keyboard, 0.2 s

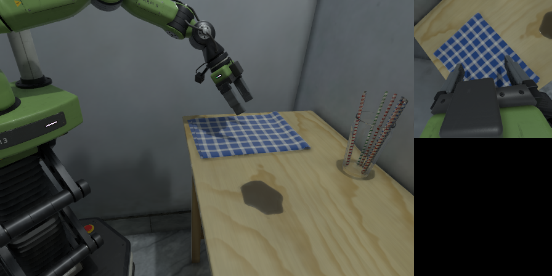R 119 303 715, 58 78 -22, -35 -1 -94, 94. Camera 1171, 2 51 86, 100 -3 0

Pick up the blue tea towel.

> d3 f4 s2
